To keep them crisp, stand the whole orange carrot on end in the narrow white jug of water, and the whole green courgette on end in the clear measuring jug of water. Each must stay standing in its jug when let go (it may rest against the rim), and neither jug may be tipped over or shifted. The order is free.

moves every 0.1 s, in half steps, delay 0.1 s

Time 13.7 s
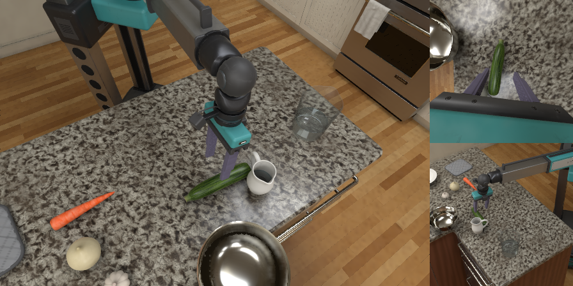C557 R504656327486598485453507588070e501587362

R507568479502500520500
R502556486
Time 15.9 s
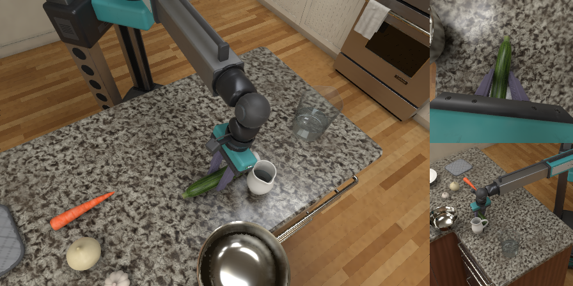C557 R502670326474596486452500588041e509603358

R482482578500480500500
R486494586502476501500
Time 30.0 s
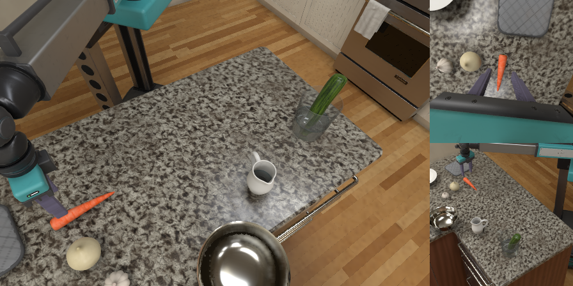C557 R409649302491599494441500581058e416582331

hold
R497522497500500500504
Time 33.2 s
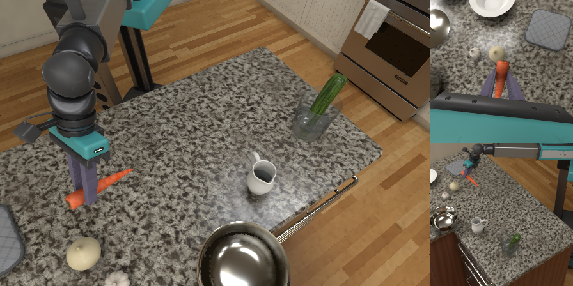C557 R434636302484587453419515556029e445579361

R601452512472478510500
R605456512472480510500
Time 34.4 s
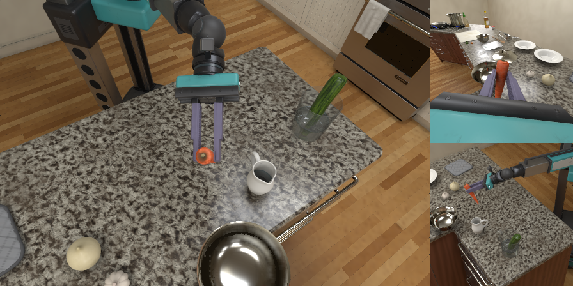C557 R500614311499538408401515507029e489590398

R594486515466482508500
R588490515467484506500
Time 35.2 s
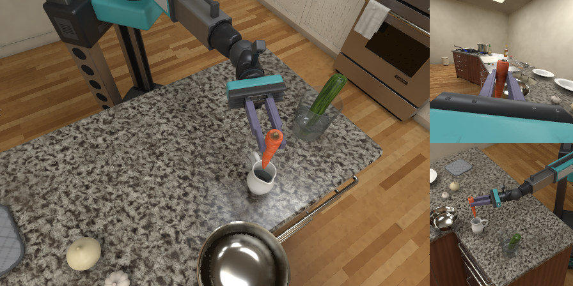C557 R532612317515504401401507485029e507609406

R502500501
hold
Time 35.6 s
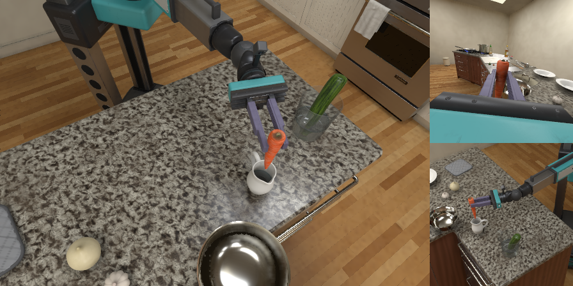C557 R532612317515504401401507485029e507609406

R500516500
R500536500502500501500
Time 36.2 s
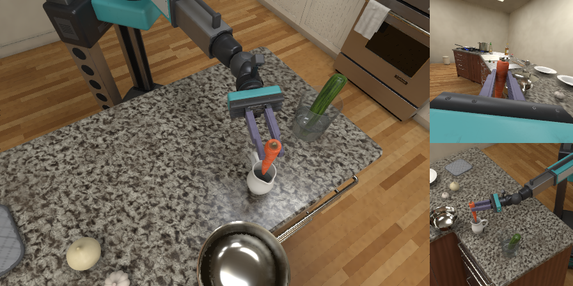C557 R532625317515505401401508485029e507620406

R500560500
R500548500
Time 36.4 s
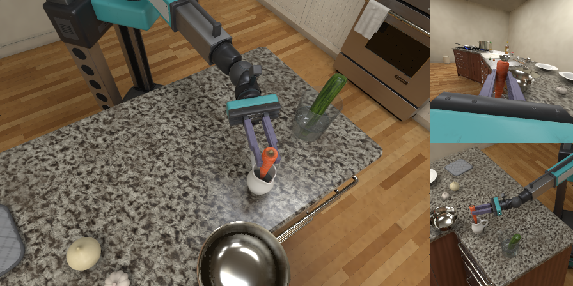C557 R532630317515505401401508485029e507624406

R500534500
R500524500
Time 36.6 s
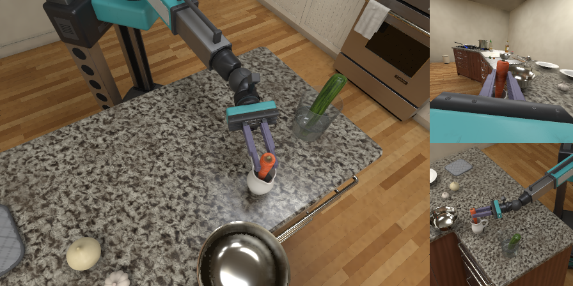C557 R532636317515505401401508485029e507628406

R500516500
R500510500
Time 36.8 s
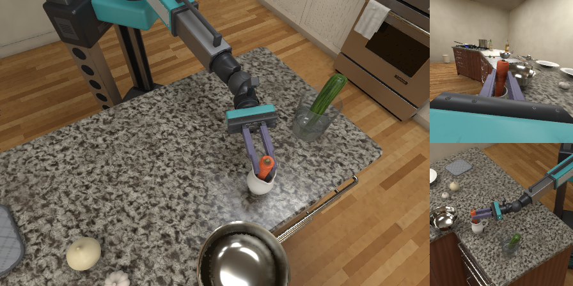C557 R532639317515505401401508485029e507631406

R500504500
R500502500
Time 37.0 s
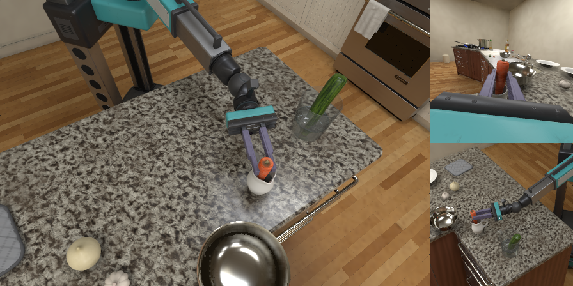C557 R532640317515505401401508485029e507632406

hold
hold
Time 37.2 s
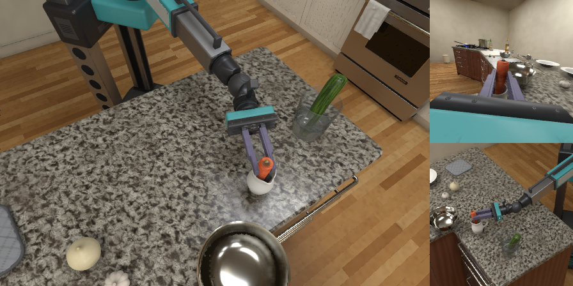C557 R532640317515505401401508485029e507632406

R500502500500500500530
hold
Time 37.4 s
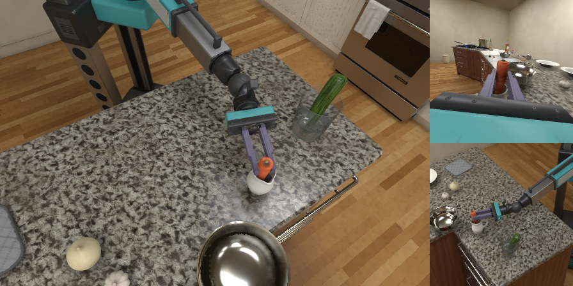C557 R532640317515505401401508485029e507632406

hold
hold
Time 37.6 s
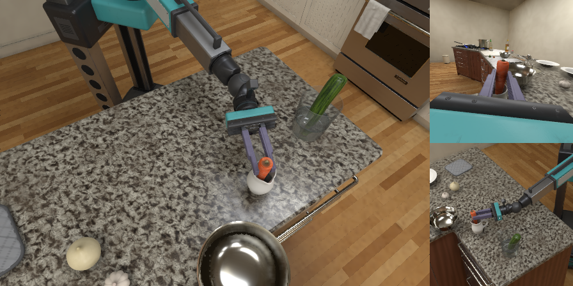C557 R532640317515505401401508485029e507632406

hold
hold
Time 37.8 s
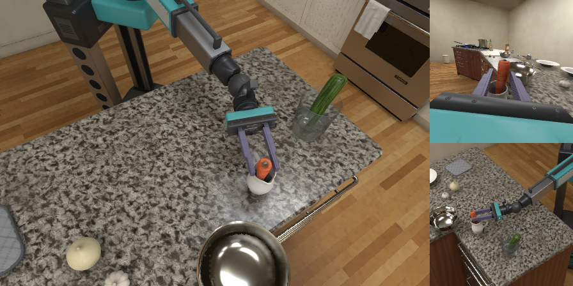C557 R532640317515505401401508485059e507632406

R499496510
R497488529
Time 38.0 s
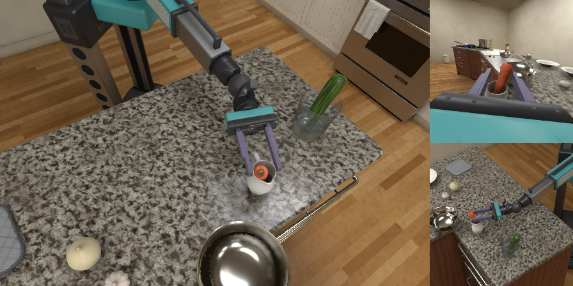C557 R532640317515505401401508485059e507632407

R492476552
R488466572
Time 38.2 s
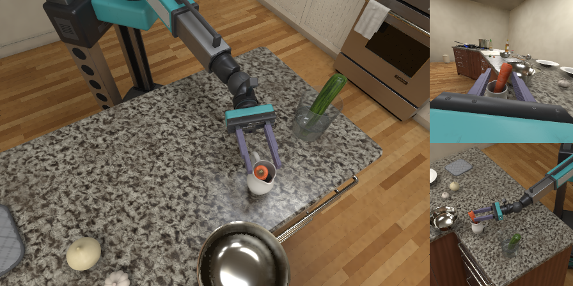C557 R532639319515505401401508485059e507631409

R486456579
R488450578
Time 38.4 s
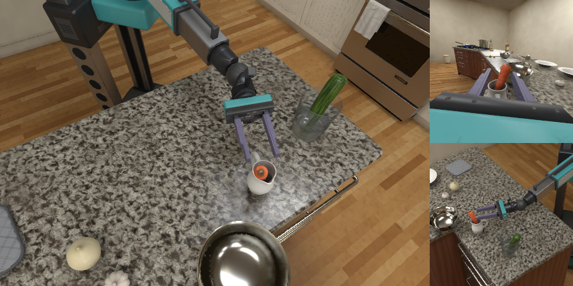C557 R530634329516505401401508485059e504626420

R491452568
R493460550
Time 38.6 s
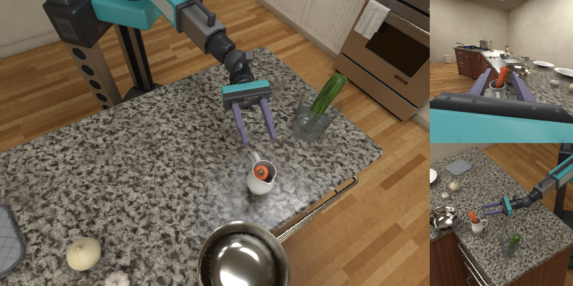C557 R529630335516505401401508485059e503623424

R495476530
R498488512
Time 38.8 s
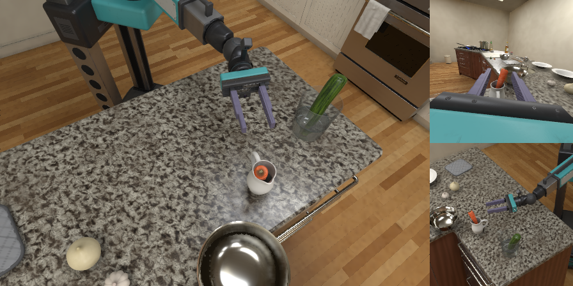C557 R528626341515505401401508485059e502619430

hold
hold
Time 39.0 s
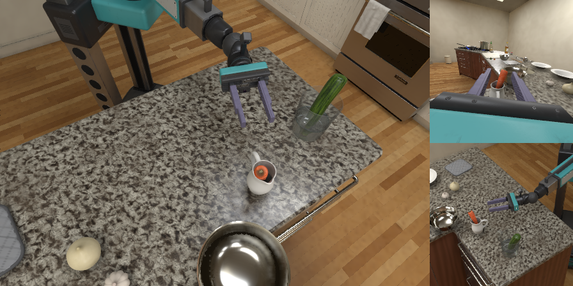C557 R528624343515505401401508485059e501618431

hold
hold
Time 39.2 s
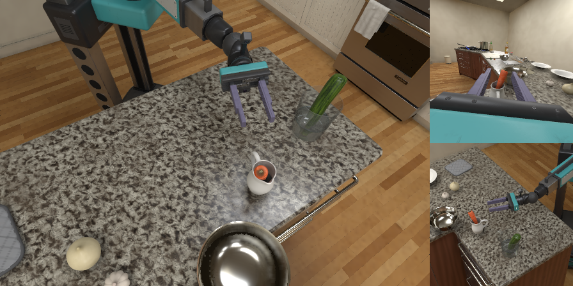C557 R528624343515505401401508485059e502618431

hold
hold
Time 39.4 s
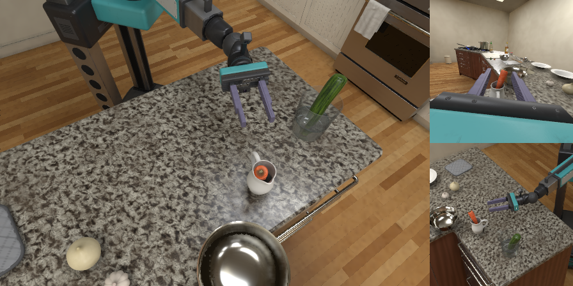C557 R528624343515505401401508485059e501618431

hold
hold
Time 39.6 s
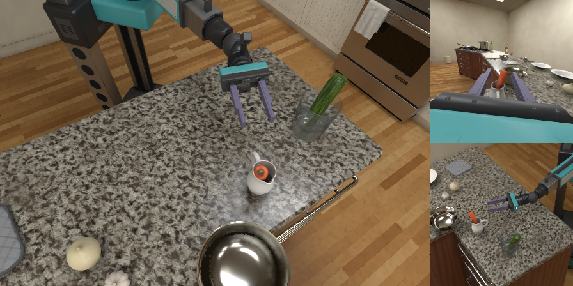C557 R528624343515505401401508485059e501618431

hold
hold
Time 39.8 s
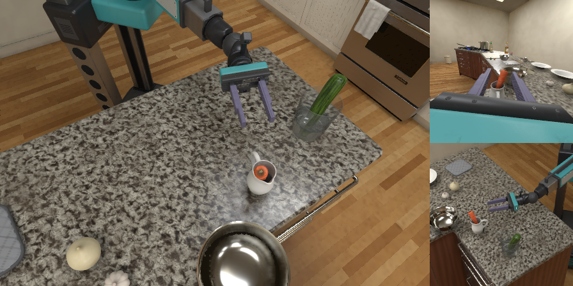C557 R528624343515505401401508485059e501618431

hold
hold
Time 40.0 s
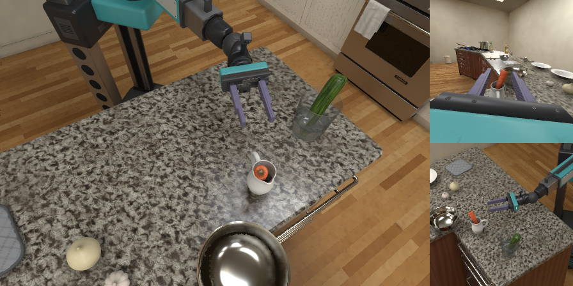C557 R528624343515505401401508485059e501618431

hold
hold
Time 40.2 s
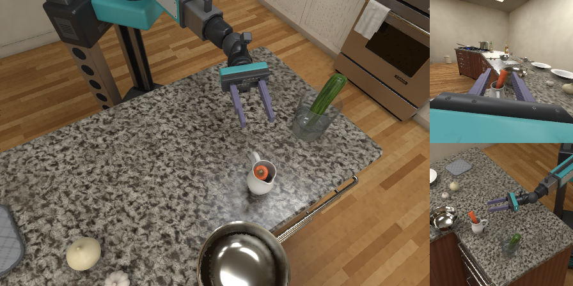C557 R528624343515505401401508485059e501618431

hold
hold
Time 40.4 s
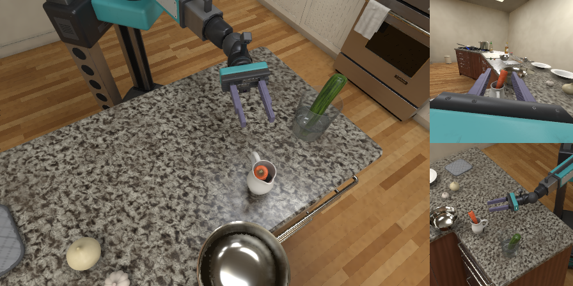C557 R528624343515505401401508485059e501618431

done
